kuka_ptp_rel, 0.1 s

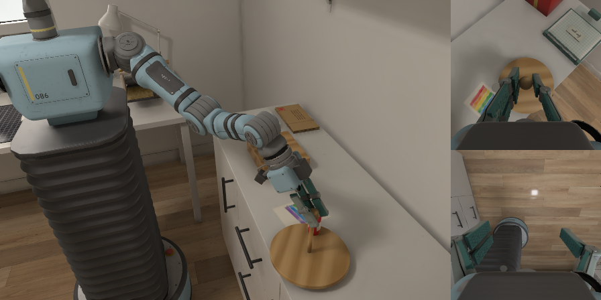R joints 70 0 45 0 -115 0, 552 -212 186, 0 0 -100, 0 -100 0, 120. L joints 51 33 55 7 -80 26, 552 552 150, 38 40 -84, 73 -69 0, 24. Torso joints 368. Camera 1044 259 701, -82 17 -55, 24 97 -6

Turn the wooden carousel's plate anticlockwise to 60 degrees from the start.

R: PTP_REL {A1 0.03, A2 0.00, A3 -0.08, A4 0.00, A5 0.04, A6 0.00}
L: PTP_REL {A1 1.47, A2 -1.03, A3 -2.25, A4 -2.61, A5 -0.11, A6 2.93}
L: GRIP(21.7)
